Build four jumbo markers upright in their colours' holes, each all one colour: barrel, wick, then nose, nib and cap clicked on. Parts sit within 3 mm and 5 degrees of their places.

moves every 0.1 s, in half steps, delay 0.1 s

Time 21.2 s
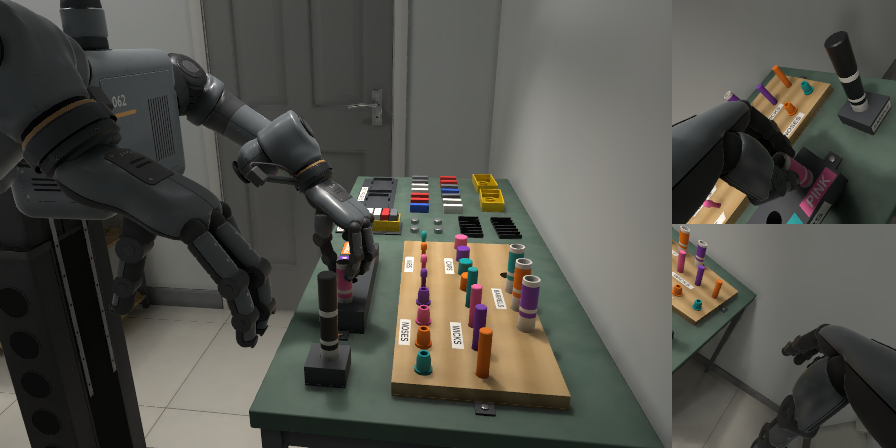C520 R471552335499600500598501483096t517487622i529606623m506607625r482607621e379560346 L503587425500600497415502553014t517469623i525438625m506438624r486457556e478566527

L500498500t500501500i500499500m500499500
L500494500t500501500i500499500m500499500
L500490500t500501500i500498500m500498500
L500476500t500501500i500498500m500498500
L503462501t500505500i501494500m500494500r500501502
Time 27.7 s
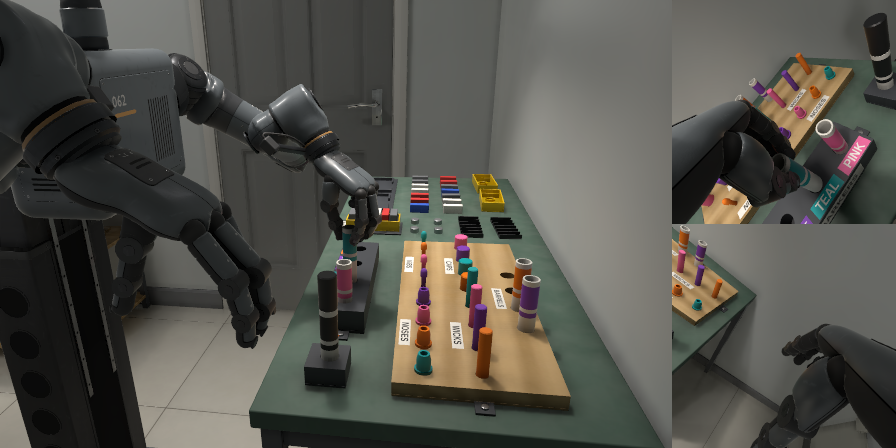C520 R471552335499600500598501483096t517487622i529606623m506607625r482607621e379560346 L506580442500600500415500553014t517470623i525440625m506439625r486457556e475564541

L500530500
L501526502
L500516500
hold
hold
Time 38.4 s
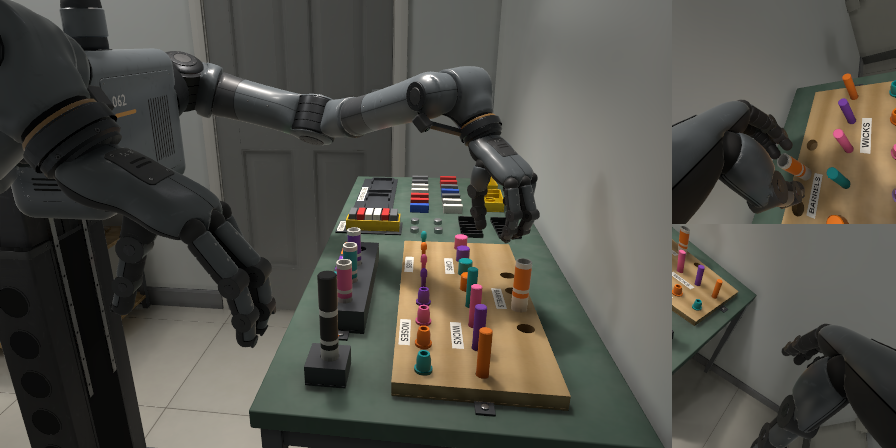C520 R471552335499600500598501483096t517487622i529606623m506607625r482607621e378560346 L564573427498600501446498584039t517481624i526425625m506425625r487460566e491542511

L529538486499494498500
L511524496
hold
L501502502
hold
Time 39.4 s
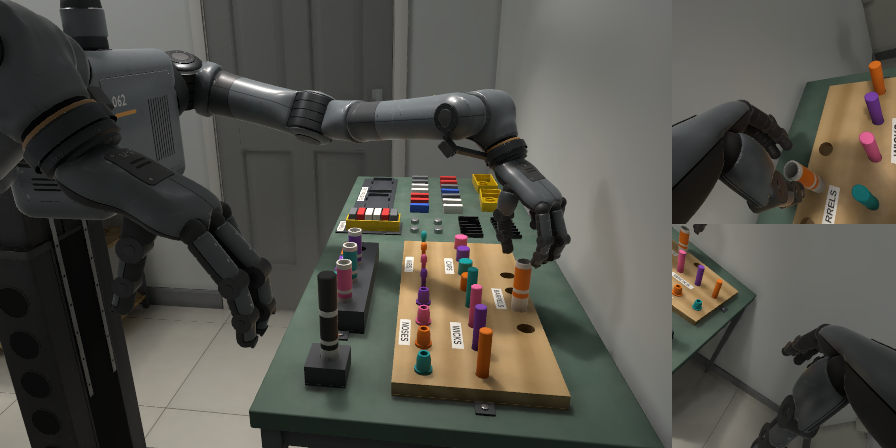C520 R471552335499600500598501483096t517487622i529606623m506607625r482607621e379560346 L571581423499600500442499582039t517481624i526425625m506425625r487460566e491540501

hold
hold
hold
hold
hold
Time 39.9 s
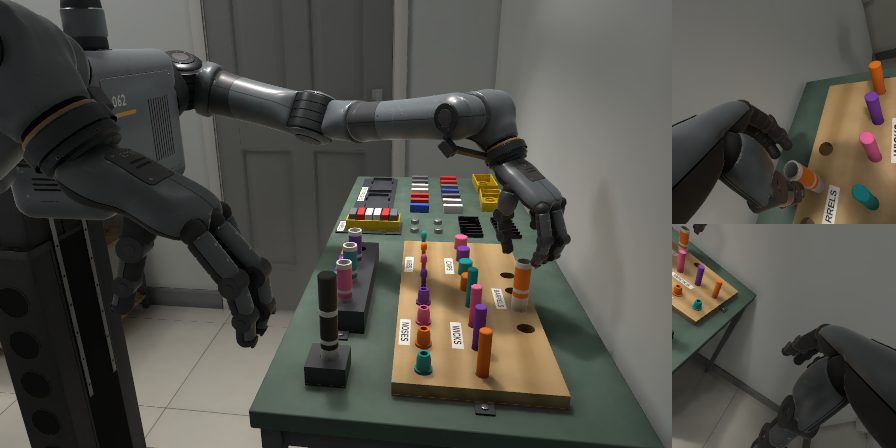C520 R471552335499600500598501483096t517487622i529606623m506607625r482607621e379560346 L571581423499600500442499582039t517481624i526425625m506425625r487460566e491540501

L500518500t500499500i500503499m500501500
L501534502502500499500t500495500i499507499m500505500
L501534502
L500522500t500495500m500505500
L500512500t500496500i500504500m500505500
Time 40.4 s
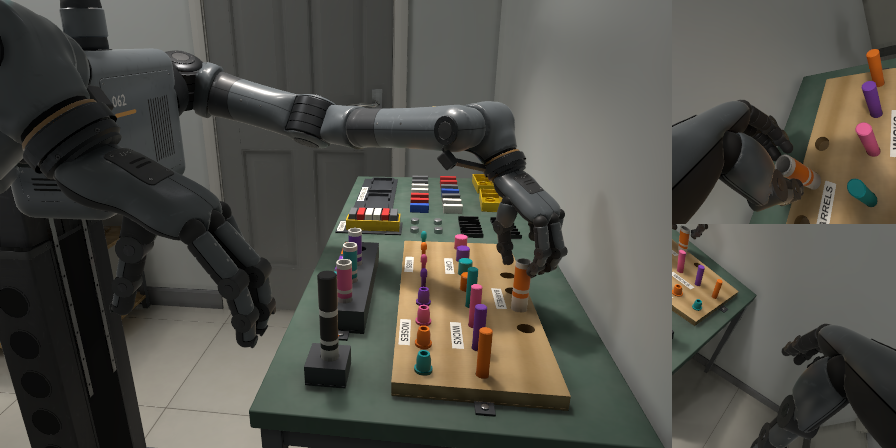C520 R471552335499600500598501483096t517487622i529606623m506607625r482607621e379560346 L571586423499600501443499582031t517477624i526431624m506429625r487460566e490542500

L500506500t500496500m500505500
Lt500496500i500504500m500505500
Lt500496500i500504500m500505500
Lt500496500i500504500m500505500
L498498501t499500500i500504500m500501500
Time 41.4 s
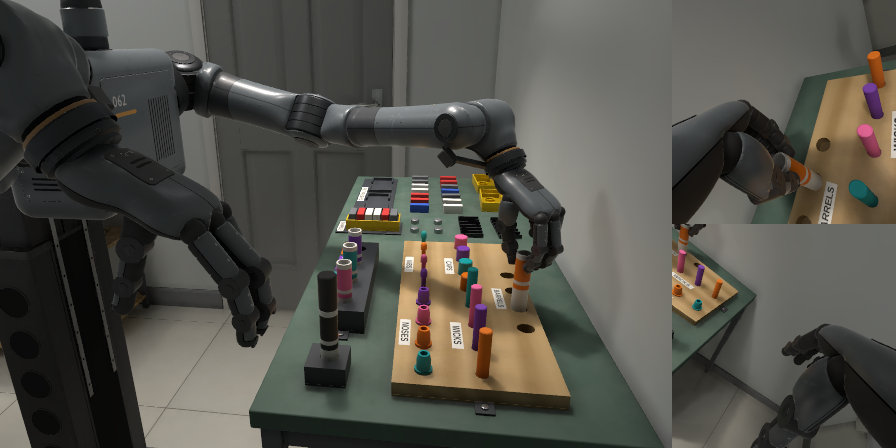C520 R471552335499600500598501483096t517487622i529606623m506607625r482607621e379560346 L571583423499600501442499582015t517469623i525438624m506438625r487460565e490541500

L458444536499510498500r500500497e508508574
L440460556498512501500r500500497e500520595
L426474568499514503500r500500497e489528604
L420488572501516502500
L420494572501516502500r500499498
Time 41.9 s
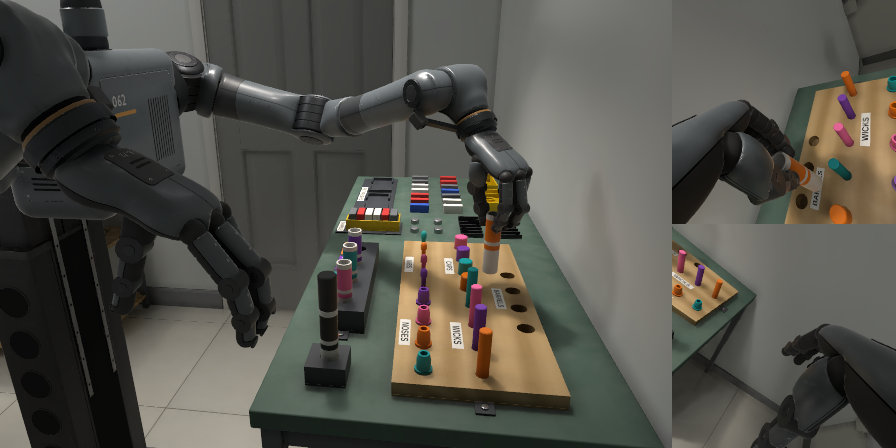C520 R471552335499600500598501483096t517487622i529606623m506607625r482607621e379561346 L559571434500600500449500586014t517469623i525438625m506438625r487460560e490544521

L419500571499514503500
L419504571499514503500
L418506573501516502500r500499499
L418508573501516502500
L420512572499514503500
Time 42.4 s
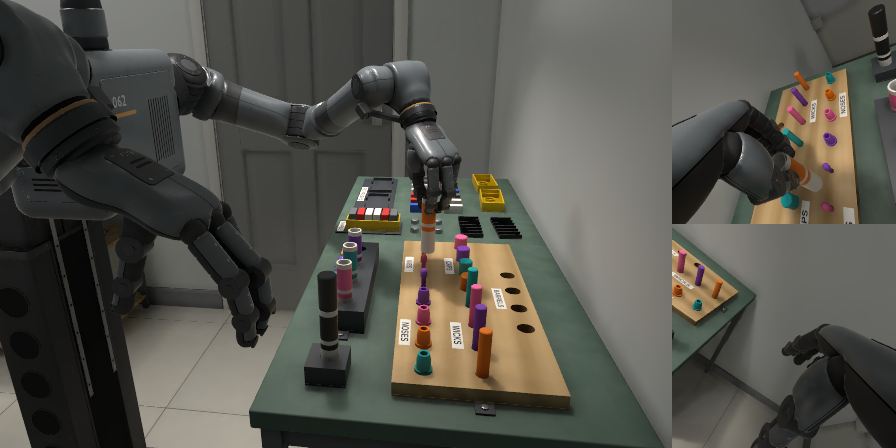C520 R471552335499600500598501483096t517487622i529606623m506607625r482607621e379561346 L535570456501600499463501593014t517469623i525438625m506438625r487458558e477552551

L420514570499514503500r500499499
L422518569501514502500
L429520565501514502500
L443520549499512503500
L462518534499508503500
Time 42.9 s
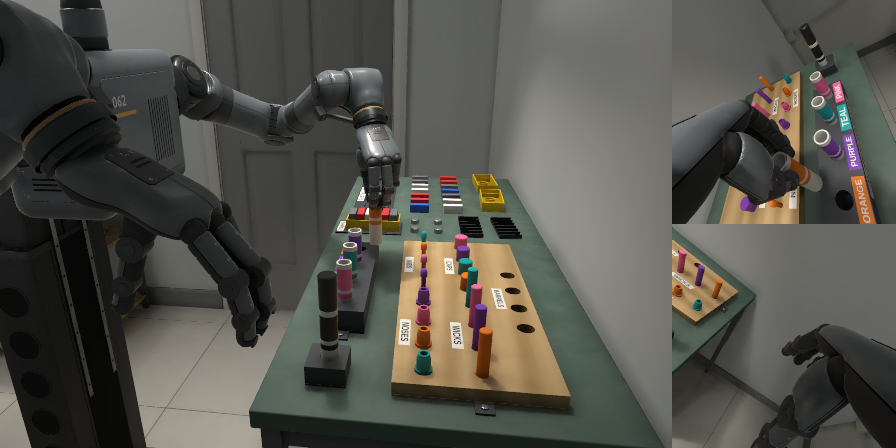C520 R471552335499600500598501483096t517487622i529606623m506607625r482607621e379561346 L516574473501600499474501597014t517469623i525438625m506438625r486457557e462553567

L481510516501504502500
hold
L500502500
hold
hold
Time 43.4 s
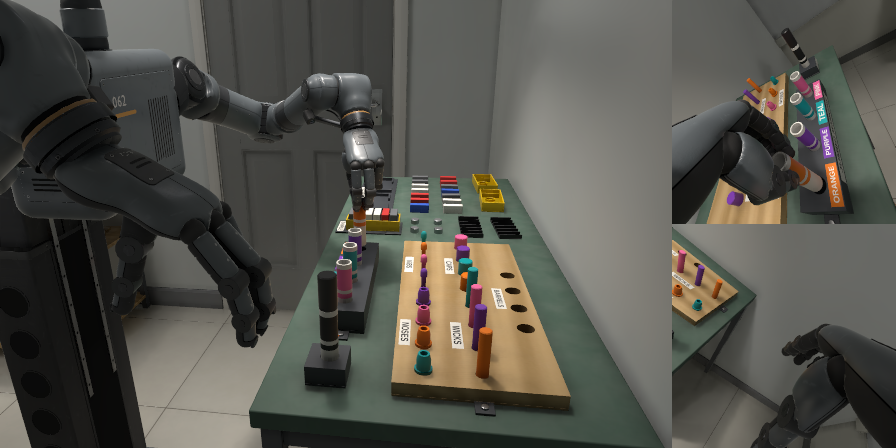C520 R471552335499600500598501483096t517487622i529606623m506607625r482607621e379561346 L511576477500600499478501597014t517469623i525438625m506438625r486457557e456552571

L501504502499500503500
L502508503498500504500
L502518503
L501524502
L498530501
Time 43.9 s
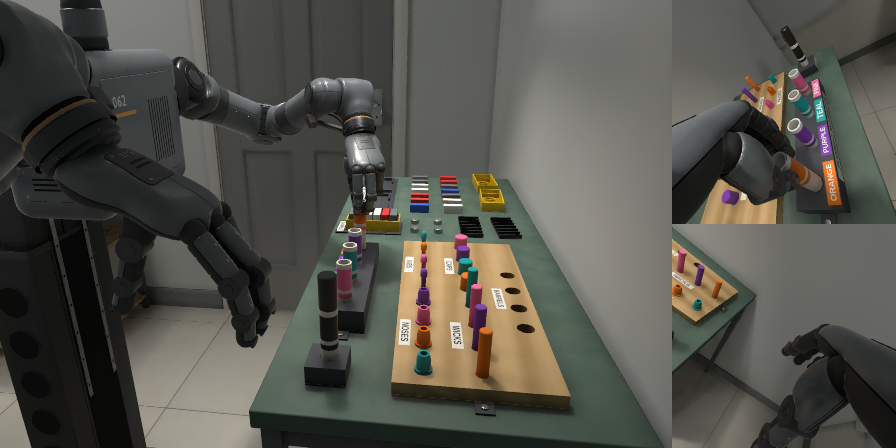C520 R471552335499600500598501483096t517487622i529606623m506607625r482607621e379561346 L511580478498600498478502597014t517469623i525438625m506438625r486457557e456553571

L500534500
L500532500t504473490
L500526500
L500514500
hold
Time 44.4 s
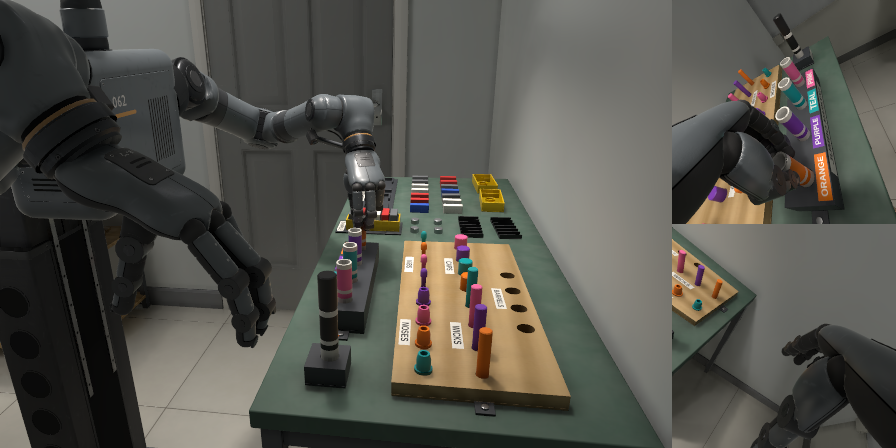C520 R471552335499600500598501483096t517487622i529606623m506607625r482607621e379561346 L511587478498600498478502597014t517469623i525438625m506438624r486457557e454556571

L498502501
hold
Lt503479493i499511496m500511496
Lt501493498i500504499m500504499
L500500500t500501500i500499500m500499500
L500496500t500501500i500499500
L500490500t500501500i500498500m500498500
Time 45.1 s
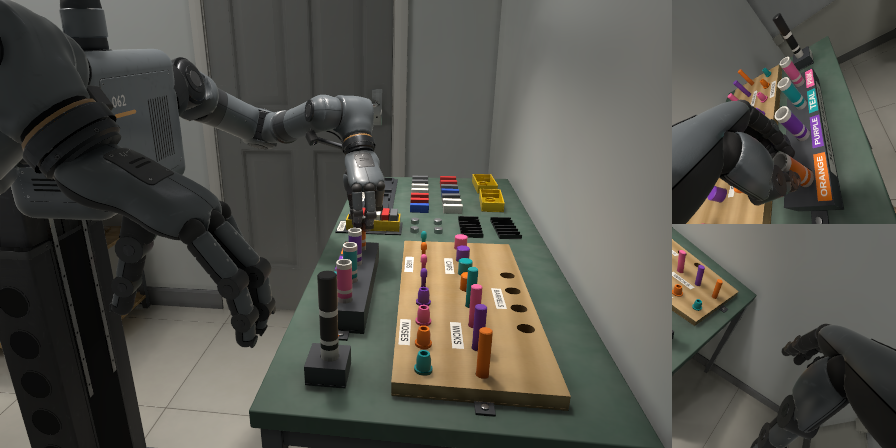C520 R471552335499600500598501483096t517487622i529606623m506607625r482607621e379561346 L511587478498600498478502597017t517470624i525437625m506438625r486457557e453556571

L500476500t500501500i500498500m500498500
L501460497t500505500i501494500m500495500r500501502
L510444485500496500500t500506500i501494500m500494500r500501505
L520438470500494500500r500502506
L534448443500492500500r500502506
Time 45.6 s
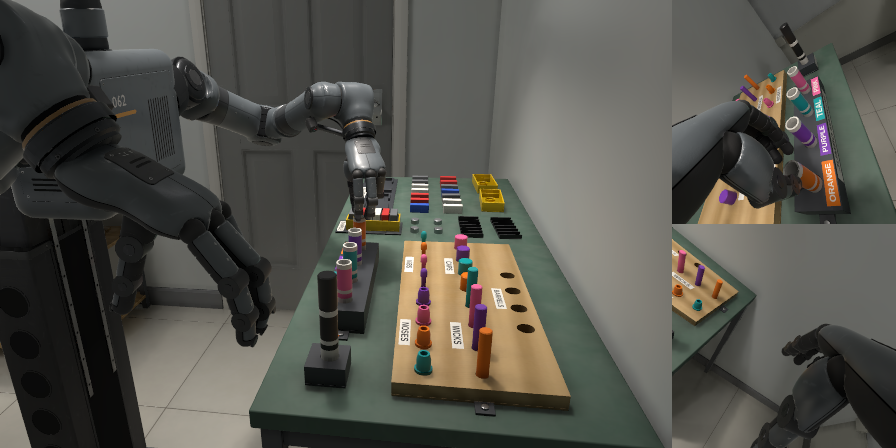C520 R471552335499600500598501483096t517487622i529606623m506607625r482607621e379561346 L513577476499600498476502597029t517476624i526430625m506431625r487458560e460553568

L548462419502492499500r500501505
L555476408502490499500
L557490407500490500500r500500502
L555500408500490500500
L554506406499490498500
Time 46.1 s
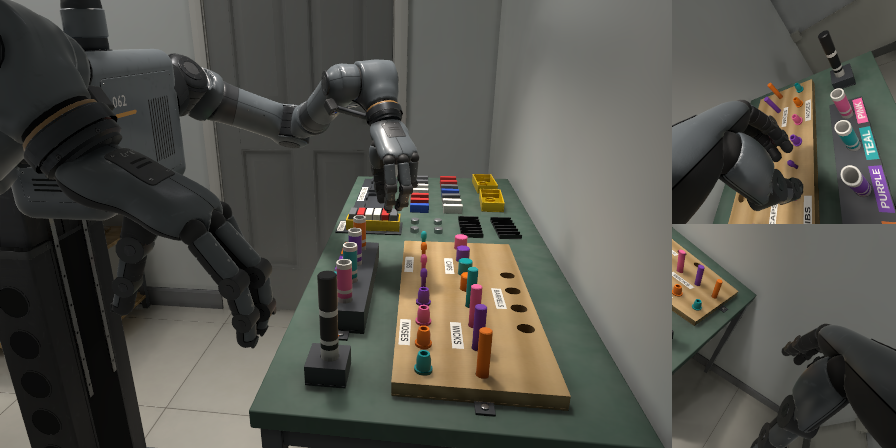C520 R471552335499600500598501482096t517487622i529606623m506607625r482607621e379561346 L525570455498600499469500595032t517477624i526429625m506430625r487460566e476552552

L556512405499490498500
L557518407501490497500
L555524408501490497500
L554528410499490498500t500499500
L552536414498490497500
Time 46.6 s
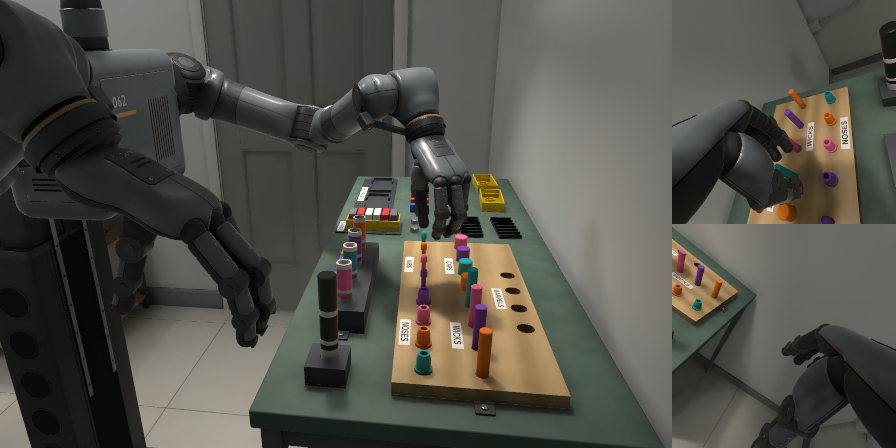C520 R471552335499600500598501482096t517487622i529606623m506607625r482607621e379561346 L540573429498600501460499592032t517478624i526429625m506430625r487460566e488550526

L548542423498492497500
L535542445499494498500
L521538469499494498500
L509526488
hold
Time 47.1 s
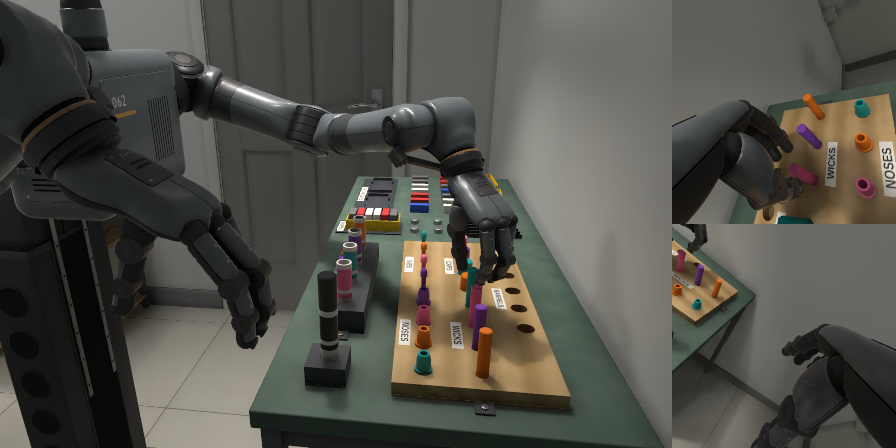C520 R471552335499600500598501482096t517487622i529606623m506607625r482607621e379561346 L550583412499600501454499589031t517477624i526429625m506430625r487460566e489547506

hold
hold
hold
hold
hold
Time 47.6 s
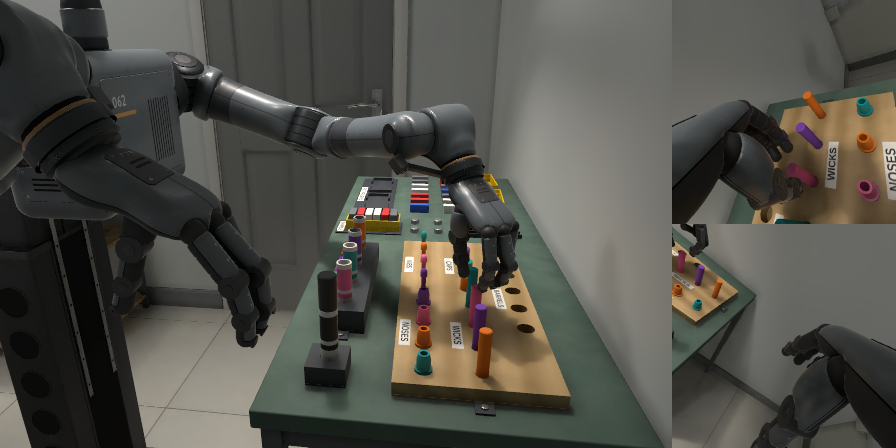C520 R471552335499600500598501483096t517487622i529606623m506607625r482607621e379561346 L550585411499600500453500588031t517477624i526429625m506430625r487460566e489548506

hold
L500510500t500495500i499505500m500506500
L500522500502500499500
L500522500t500495500i499506500m500506500
L501514502t500496500i499506500m500506500
L501508502t499496500i499506500m500506500
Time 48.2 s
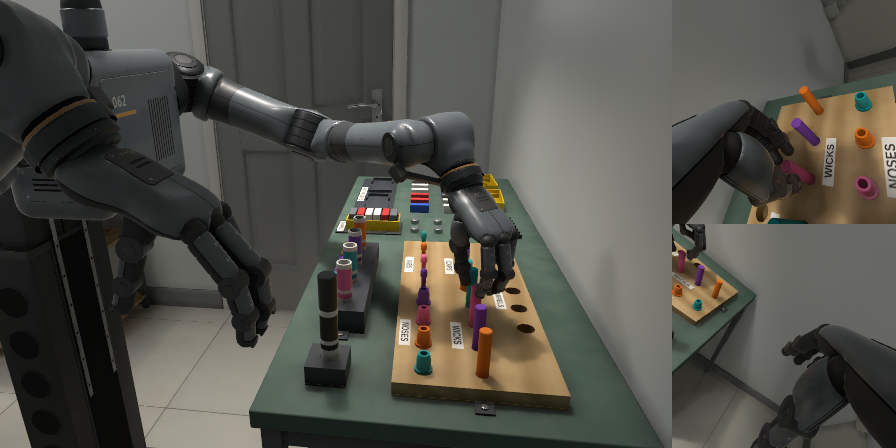C520 R471552335499600500598501483096t517487622i529606623m506607625r482607621e379561346 L550588411500600501453499588021t517472624i525434625m506435625r487460566e488549505

Lt499496500i499506500m500506500
Lt500495500i499506500m500506500
Lt500497500i499506500m500506500
Lt501495498i500503498m500503498
L500498500t502487495i500505497m500505496r500499498
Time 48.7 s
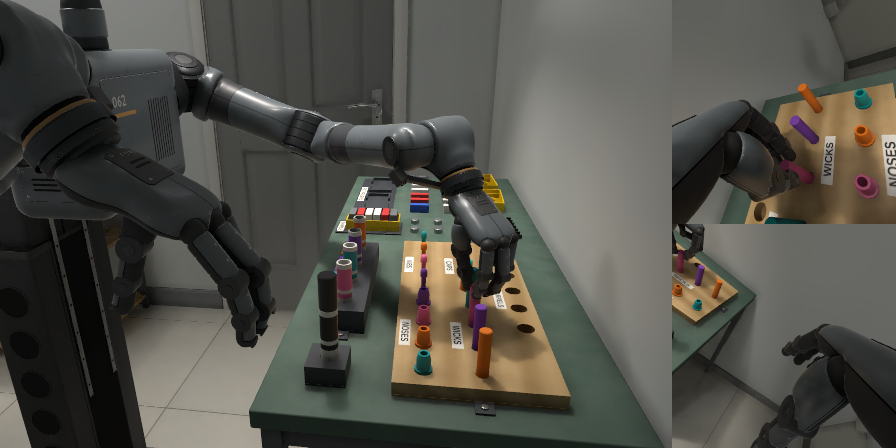C520 R471552335499600500598501483096t517487622i529606623m506607625r482607621e379561346 L551589411500600501453499588009t516469624i524442626m506443626r487460566e488550505

L500490500t502480493i499508496m500507495r500500497
L500476500t502480493i499509497m500508496r500500497
L498462501i499510497r500500497
L495450503t502482494m500509496r500500497
L478440506i499510496r500500497
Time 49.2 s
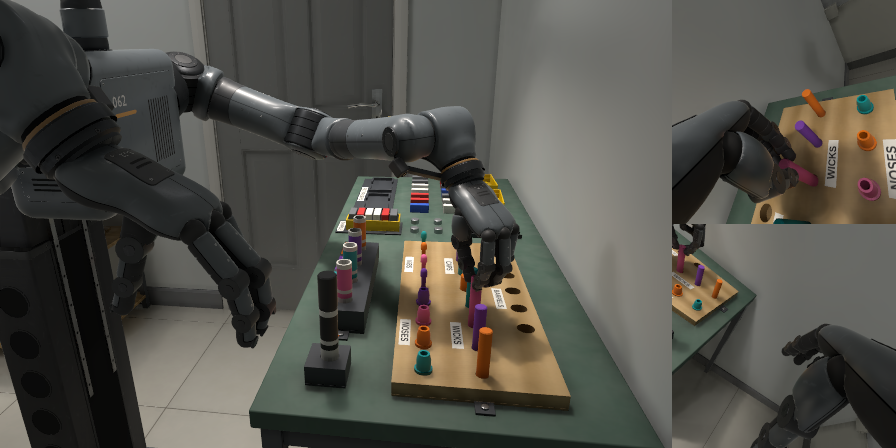C520 R471552335499600500598501483096t517487622i529606623m506607625r482607621e379561346 L551584411500600501453499588006t517466623i524442625m506444624r487460563e489548506

L458434511r500500497
L438438520497500499500e506496545
L422446525t501482494r500499497
L412454528
L409458527
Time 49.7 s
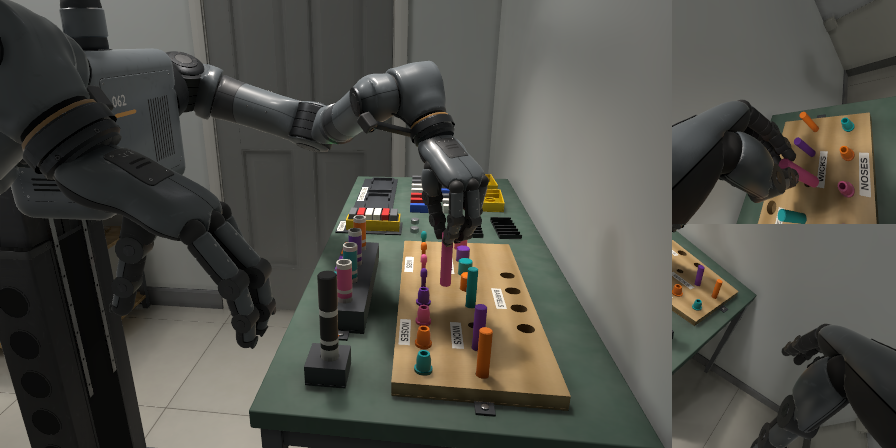C520 R471552335499600500598501483096t517487622i529606623m506607625r482607621e379560346 L538568415501600499453501588006t517466623i524442624m506444625r487459558e490547515

L407464527r500499499
L404472526
L407482527498500501500
L414492527
L436508521
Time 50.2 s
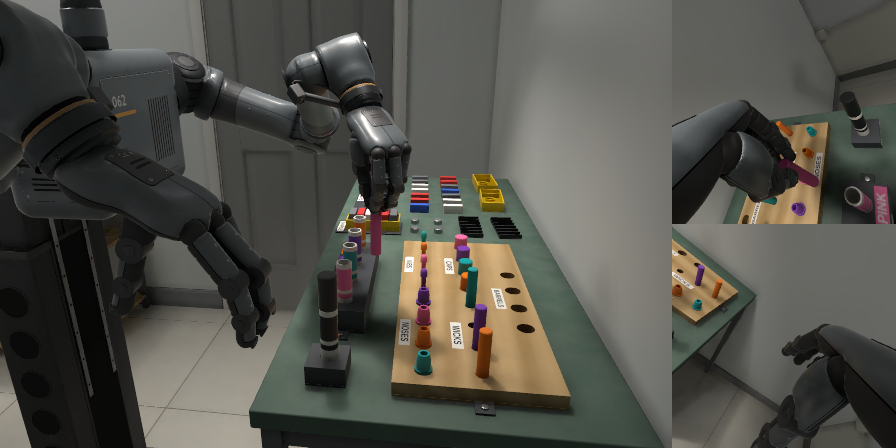C520 R471552335499600500598501483096t517487622i529606623m506607625r482607621e379560346 L512559423501600498453502588006t517466623i524442624m506444625r486458557e487551526

L459518510
L481516504
hold
hold
hold
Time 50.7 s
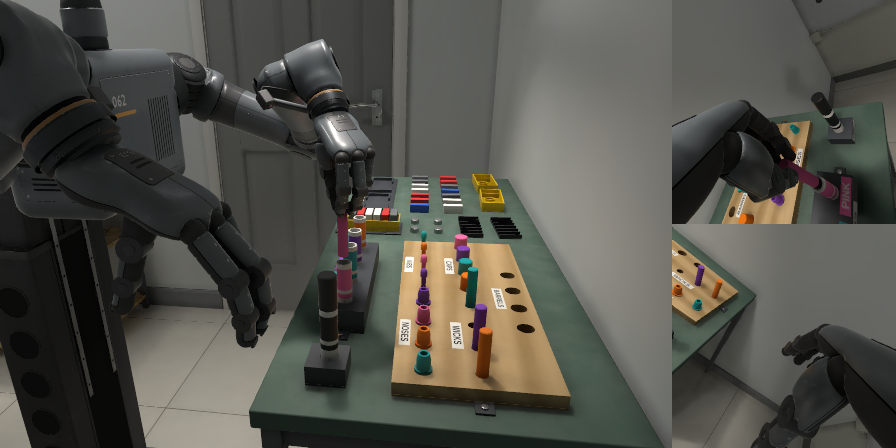C520 R471552335499600500598501483096t517487622i529606623m506607625r482607621e379560346 L502561426501600498453502588006t517466623i524442624m506444625r486458556e485554530

L501504497
L502510496503500501500
L502518499
L500528500
L500542500
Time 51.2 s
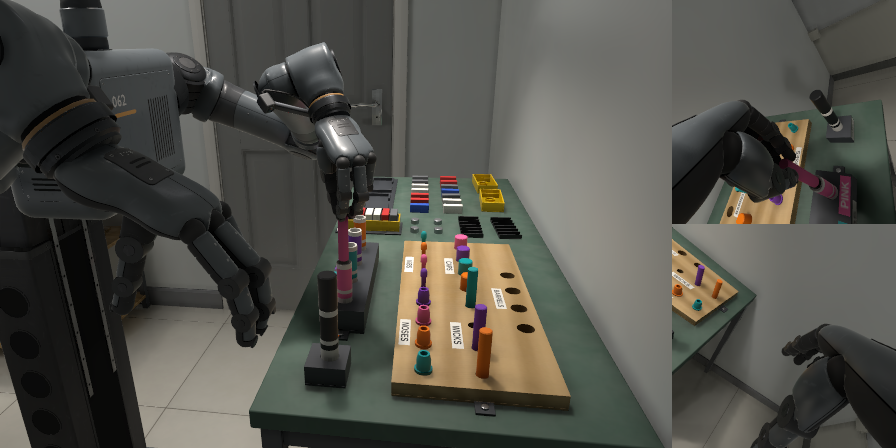C520 R471552335499600500598501483096t517487622i529606623m506607625r482607621e379560346 L503563425500600499453501588006t517466623i524442624m506444625r486458556e485554529

L500552500
L499556503
L498554501
L500542500
L500530500
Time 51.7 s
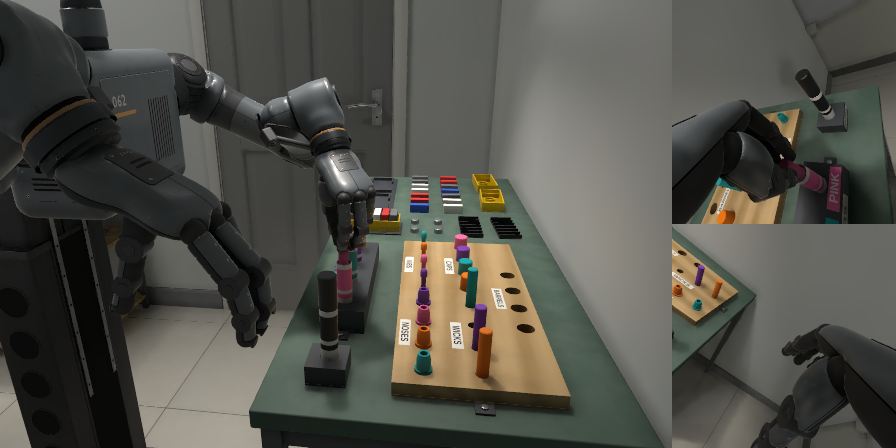C520 R471552335499600500598501483096t517487622i529606623m506607625r482607621e379560346 L503577425500600499453501588006t517466623i524442624m506444625r486458556e481560532

L500514500
hold
hold
Lt501491497i500505498m500504498
L500500500t501500500i500501500m500501500
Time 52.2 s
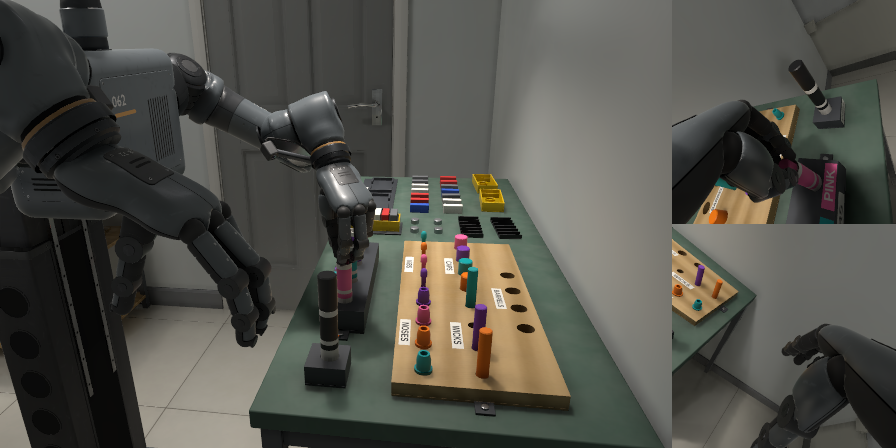C520 R471552335499600500598501483096t517487622i529606623m506607625r482607621e379560346 L503581425501600499453501588006t517466623i524442624m506444625r486458556e479562533

L500496500t500501500i500499500m500499500
L500490500t500501500i500498500m500498500
L500476500t499501500i500498500m500497500
L504464500t500502500i500497500m500497500
L528464500500498500500t500508500i501492500m500489500r500501504
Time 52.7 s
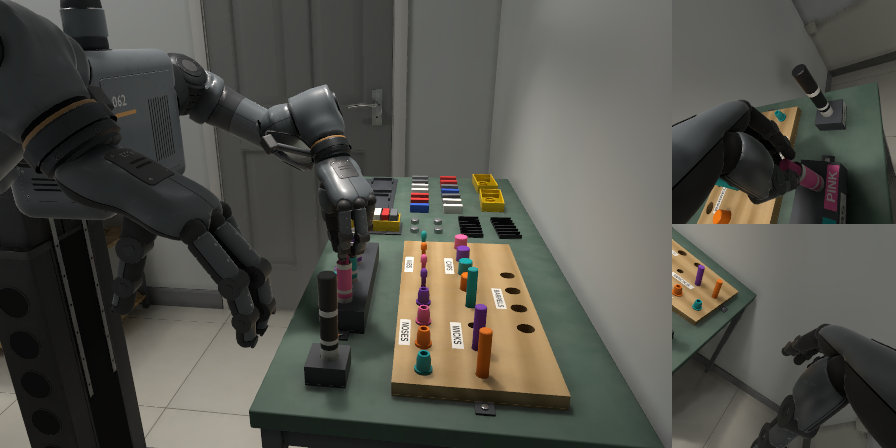C520 R471552335499600500598501483096t517487622i529606623m506607625r482607621e379560346 L503577425500600499453501588012t517469624i525439625m506441625r486458556e480561532

L554474501500496500500t500509500i501491500m500489500r500501505
L578486503500494500500t500506500r500501505
L594498503500494500500r500501505
L599506503500494500500r500501505
L596510502500492500500
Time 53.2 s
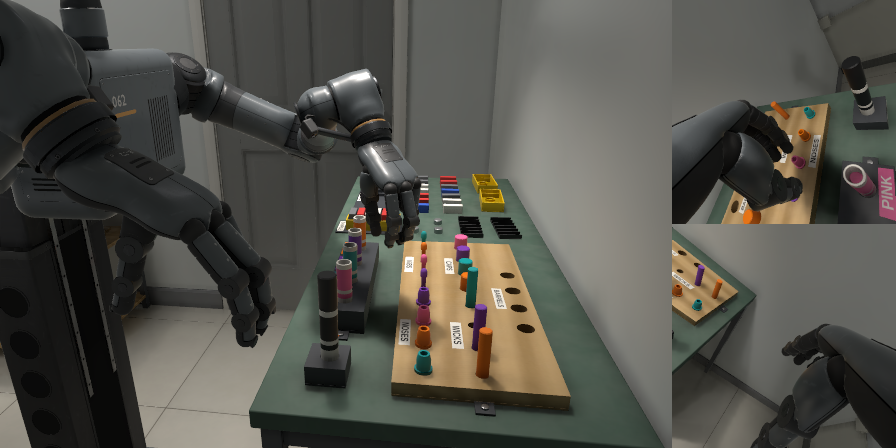C520 R471552335499600500598501483096t517487622i529606623m506607625r482607621e379560346 L522573426500600500449500586031t517477624i526430625m506429625r487460564e484555529

L595514500500492500500r500500502
L595522500500494500500
L590530503499494498500
L578534503499494498500
L554536501501494497500
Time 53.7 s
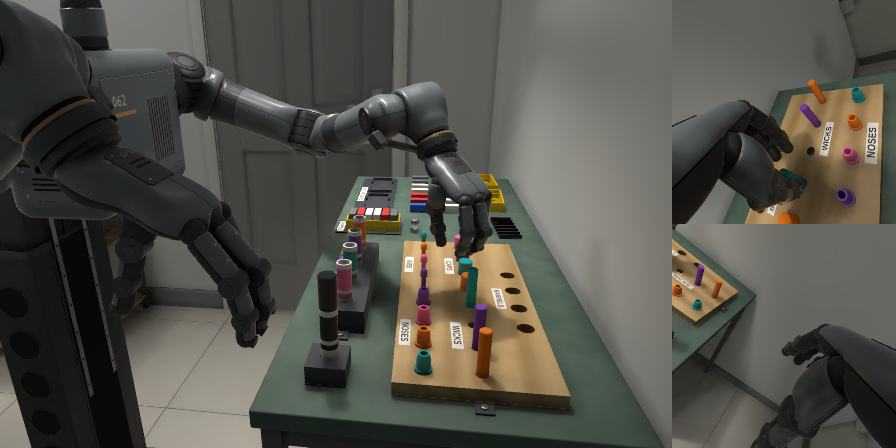C520 R471552335499600500598501483096t517487622i529606623m506607625r482607621e378560346 L547579426499600500444499583031t517477624i526430625m506429625r487460566e488551522

L531532501501496497500
L512520500
hold
hold
hold
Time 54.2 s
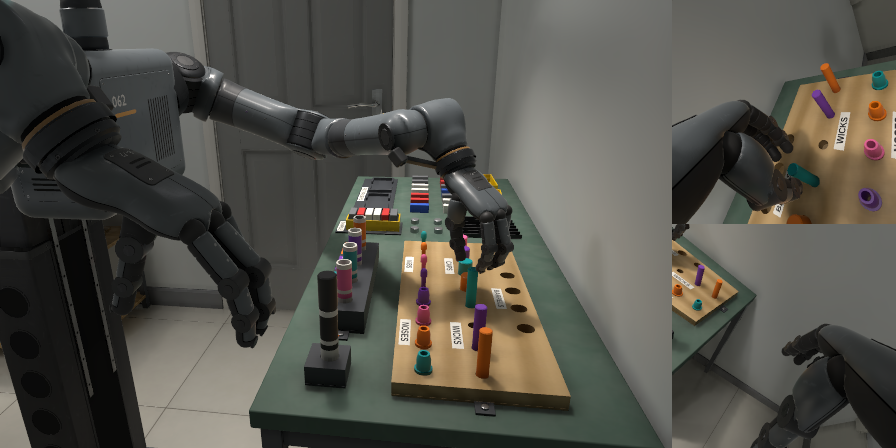C520 R471552335499600500598501483096t517487622i529606623m506607625r482607621e379560346 L553584426500600500442500582031t517477624i526430625m506429625r487460566e488551518

L498512501t500497500i500503500m500503500
L497524499t500495500i500505500m500506500
L497522499t500495500i499505500
L500514500t500496500i499506500m500506500
L500508500t500496500i499506500m500506500
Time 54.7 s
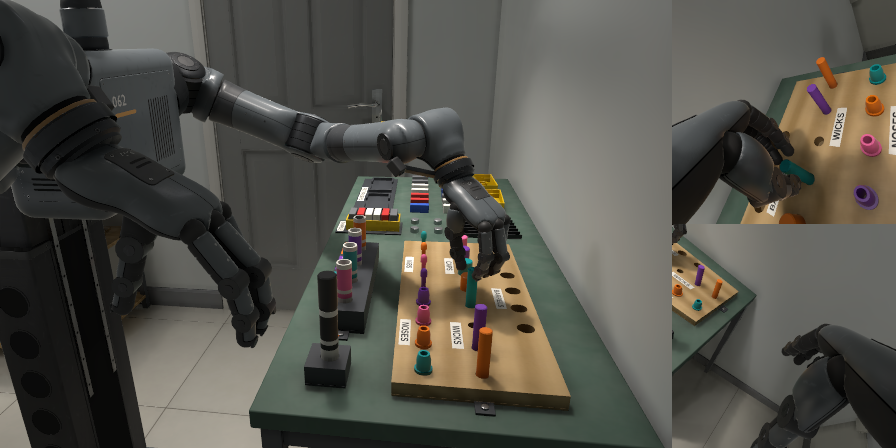C520 R471552335499600500598501483096t517487622i529606623m506607625r482607621e379560346 L553589426500600500442500582020t517472624i525436625m506436625r487460566e487553518

L500504500t500496500i499506500m500506500
Lt500496500i499506500m500506500
Lt500496500i499506500m500506500
Lt500501500m500501500
L500498500t501492498i500504498m500503498r500500499
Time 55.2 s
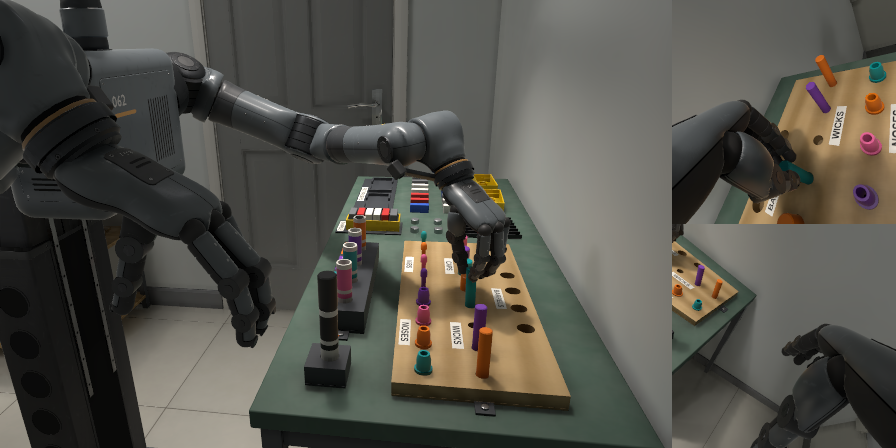C520 R471552335499600500598501483096t517487622i529606623m506607625r482607621e379560346 L553589426500600500442500582010t517469624i524443625m506443626r487460566e487553518

L500490500t502484495i500506497m500506496r500500497e505490504
L500476500t502481494i499507497m500507496
L498460501t501486496i500506498m500506498r500500497
L497450502m500506497r500500497
L479442508t501487496i499507497r500500497
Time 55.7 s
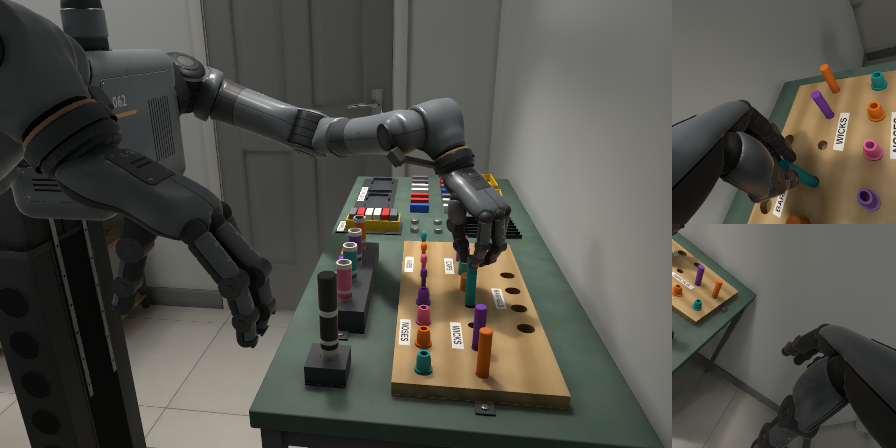C520 R471552335499600500598501483096t517487622i529606623m506607625r482607621e379561346 L553582426500600500442500582007t517467623i524443625m506443625r487460562e488550519

L460434514r500500497
L439438522t502485495i499508497m500507497r500500497
L421444528498500501500t502483494i499509497m500508496
L412452533t502482494m500509496r500499498
L411458534
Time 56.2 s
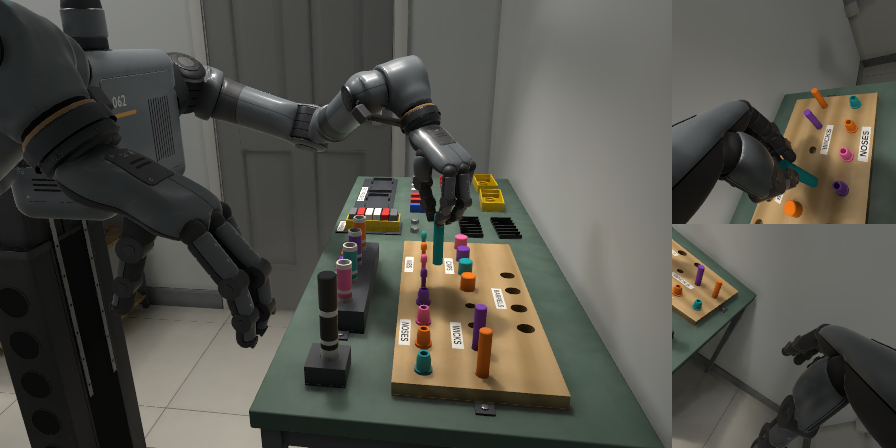C520 R471552335499600500598501483096t517487622i529606623m506607625r482607621e379561346 L538567431500600499442501581007t517466623i524443625m506443624r487460558e488549527

L408466533i499510496r500499499
L407472531r500499499
L409480530500500500500
L415490529
L437506523
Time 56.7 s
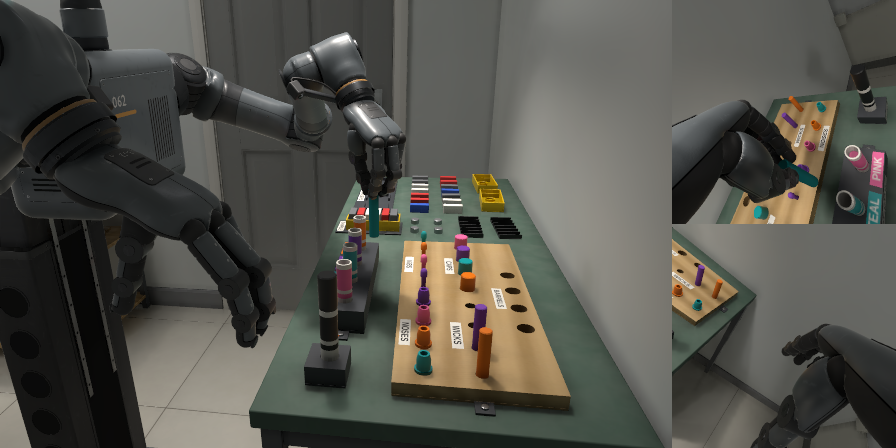C520 R471552335499600500598501483096t517487622i529606623m506607625r482607621e379561346 L513559440501600498442502581006t517466623i524444625m506443624r487458557e483552540

L461518513e485506522
L481516507
hold
L500502500
hold
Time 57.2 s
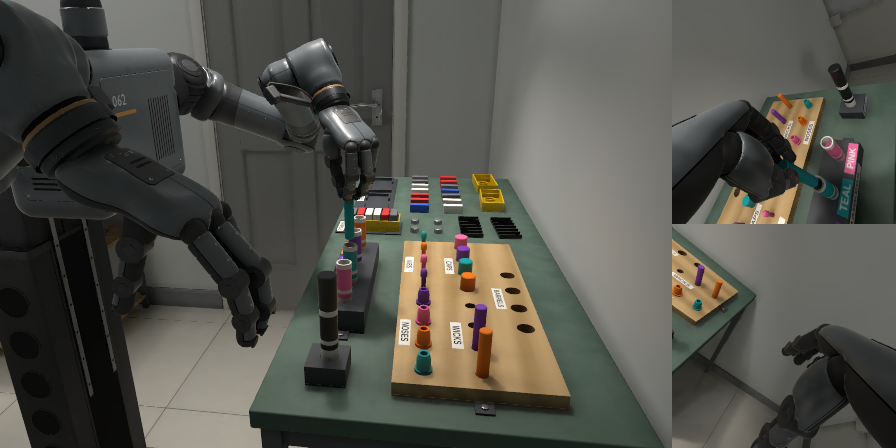C520 R471552335499600500598501483096t517487622i529606623m506607625r482607621e378560346 L505561443501600499442502581006t517466623i524444624m506443624r487458557e479553545

hold
L501504497503500501500
L501510497
L501520497503500501500
L500528500
L498542501
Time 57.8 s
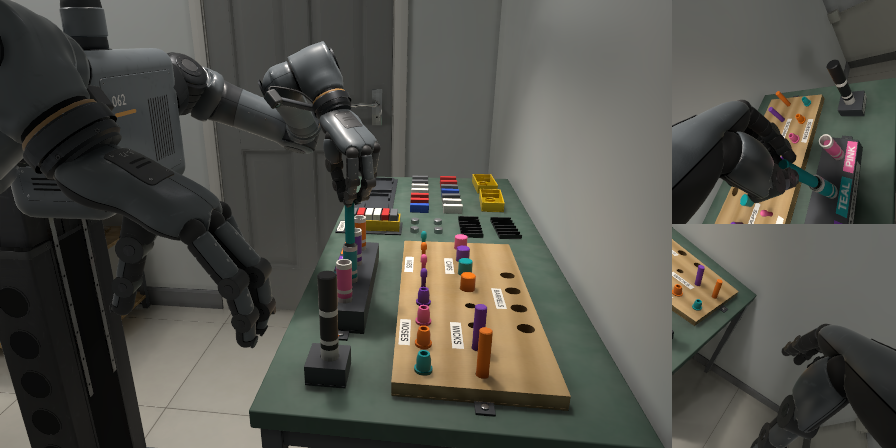C520 R471552335499600500598501483096t517487622i529606623m506607625r482607621e378560346 L506563442500600500442500581006t517466623i524444624m506443624r487458557e480554544

L498554501
L500556500
L500552500
L500542500
L500530500
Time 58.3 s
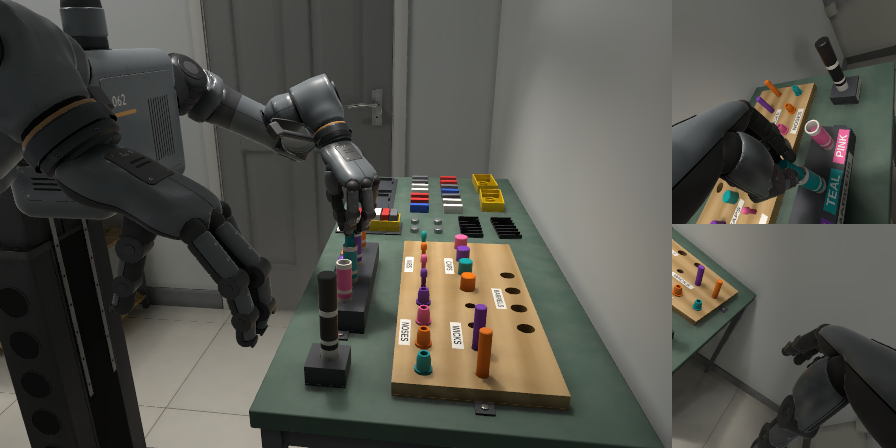C520 R471552335499600500598501483096t517487622i529606623m506607625r482607621e378560346 L505577442500600501442499581006t517466623i524444624m506443624r487458557e475559546

L498516501
hold
hold
hold
L501502502t501491497i500504498m500504498
L501500502t500499500i500500501m500501500
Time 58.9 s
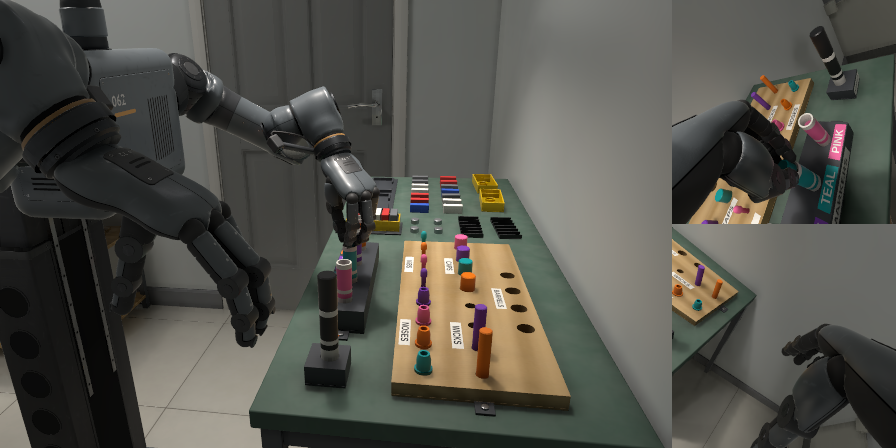C520 R471552335499600500598501483096t517487622i529606623m506607625r482607621e378560346 L505581442500600500442500581006t517466623i524444624m506443624r487458557e474561547

L500498500t500501500i500499500m500499500
L500492500t500501500i500499500m500498500
L500476500t500501499i500498499
L502462496t500502500i500497500m500497500
L518464480t500509500i501489500m500490500r500501504
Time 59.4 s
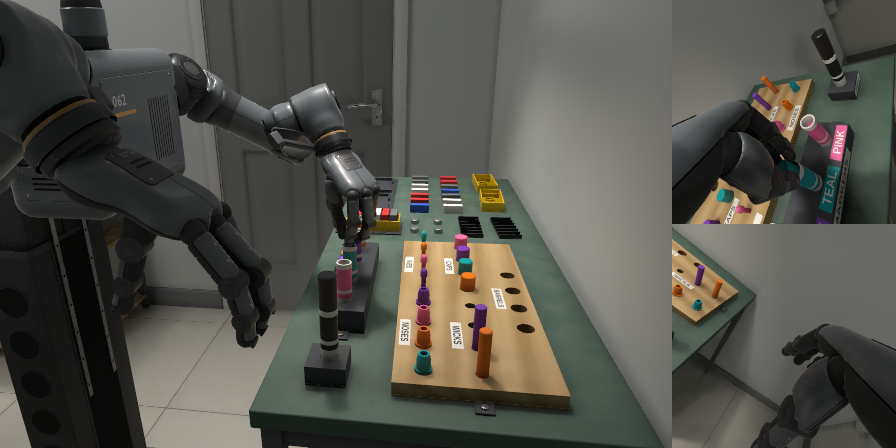C520 R471552335499600500598501483096t517487622i529606623m506607625r482607621e378560346 L505578442500600500442500581011t517469623i525442625m506441625r487458557e474560547

L539474459t500509500i501488500m500489500r500502506
L556486442t500505500i501492500r500502506
L566496431m500497500r500500505
L569502427r500500504
L567506428
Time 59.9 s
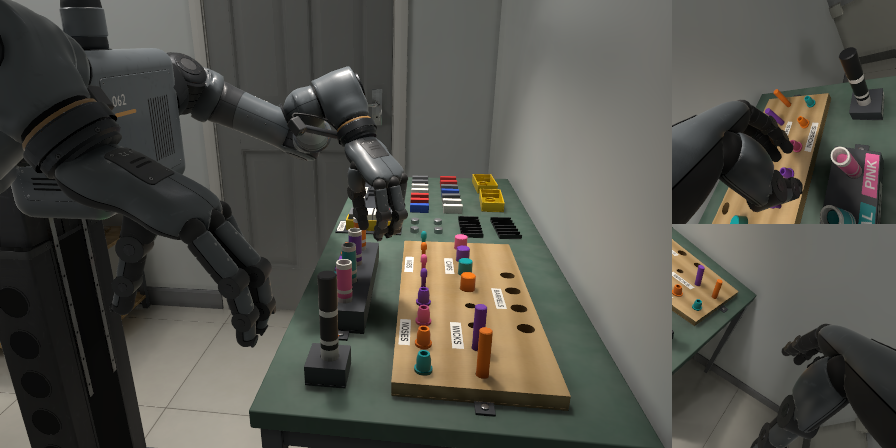C520 R471552335499600500598501483096t517487622i529606623m506607625r482607621e378560346 L517572430500600501442499581031t517477623i526430625m506429625r487460564e483555533

L567508428497500499500
L566512427r500500501
L567516428
L567520428
L563528433
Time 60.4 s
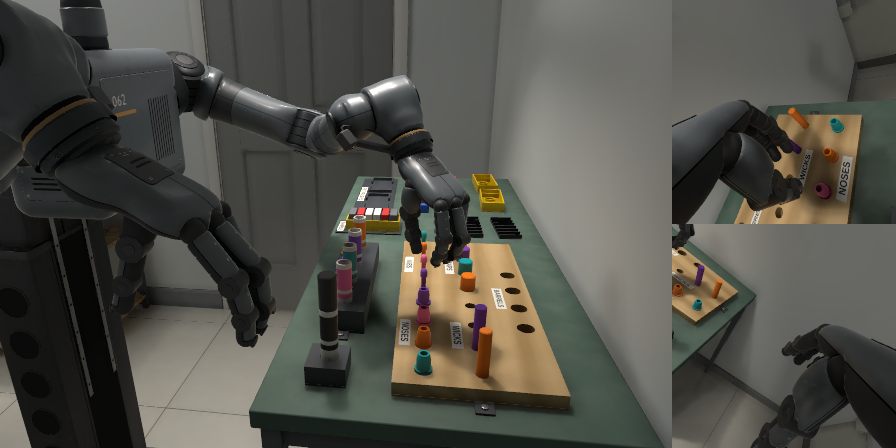C520 R471552335499600500598501482096t517487622i529606623m506607625r482607621e378560346 L535575410499600501442499582031t517477623i526430625m506429625r487460567e489549511

L556532442
L539534459
L524530477
L511518491
hold
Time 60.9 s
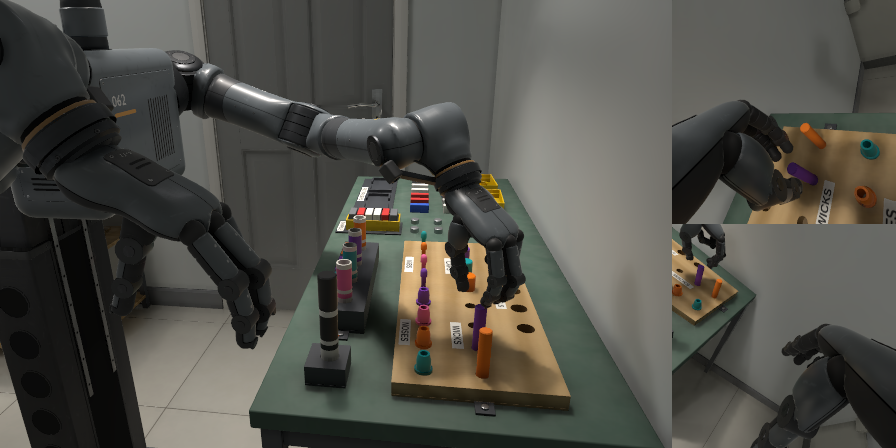C520 R471552335499600500598501482096t517487622i529606623m506607625r482607621e378560346 L548583397499600501442499582031t517477623i526430625m506429625r487460567e487544493

L500502500
hold
L500504500t500498500i500502500m500503500
L500514500t500495500i500505500m500505500
L501522502m500505500
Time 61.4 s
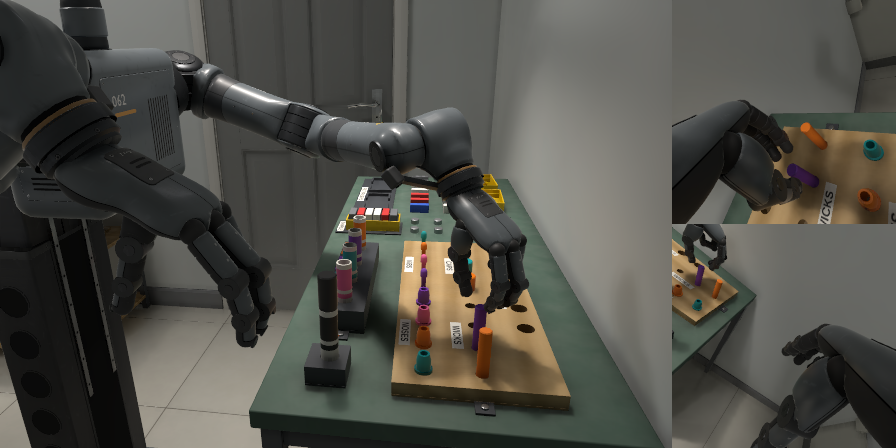C520 R471552335499600500598501483096t517487622i529606623m506607625r482607621e378560346 L548585396500600500442500582028t517476623i526431625m506431625r487460567e487545493

L501522502t500496500i500505500m500505500
L500516500t500497500i500505500m500505500
L500508500t500497500i500505500m500505500
Lt500496500i500505500m500506500
Lt500496500i500505500m500506500
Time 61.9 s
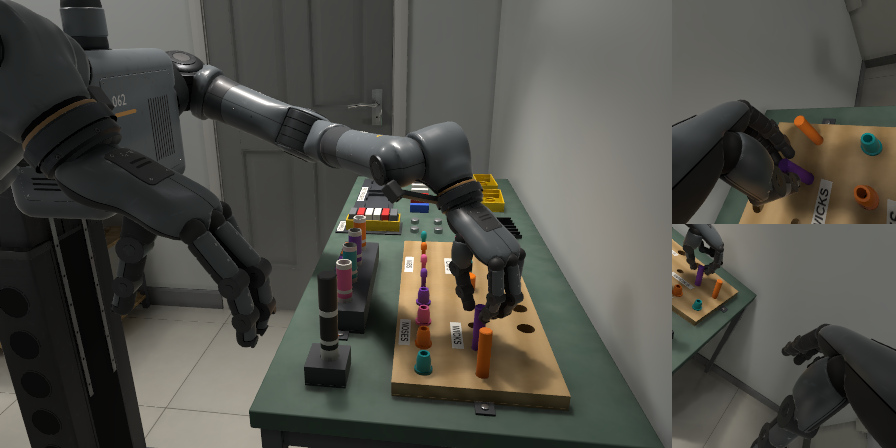C520 R471552335499600500598501483096t517487622i529606623m506607625r482607621e378560346 L548589396500600500442500582015t517470623i525438625m506438625r487460567e486547492

Lt500496500i500505500m500506500
Lt500501500m500501499
Lt501492498i500503499m500503498r500500499
L500490500t502484495i500505497m500506496r500500497
L500478500t502481494i500507497m500508497
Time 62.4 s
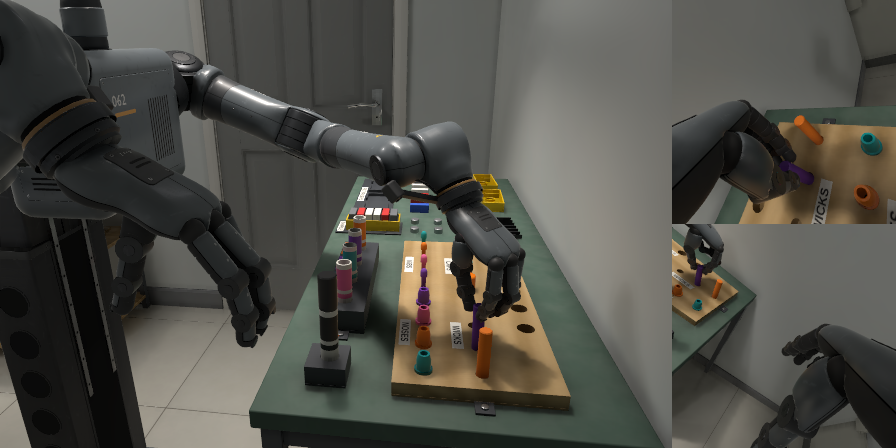C520 R471552335499600500598501483096t517487622i529606623m506607625r482607621e378560346 L548589396500600500442500582010t517469624i524443625m506443625r487460567e486547492

L498460501t501487496i500506498m500506498r500500497
L498448504m500506497r500500497
L488440519500504500500i499507498m500507497r500500497e514482529
L476438535498510501500t501487496r500500497e519488552
L464444558498514501500t501486495i499508497m500507496r500500497
